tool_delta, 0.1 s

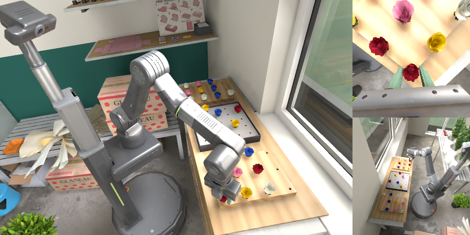R 85 686 383, 7 99 9, 79 0 -61, 39. Base. Camera 751, -8 62 78, 99 12 0

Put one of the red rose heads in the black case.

R509496464500500500498 B500500500
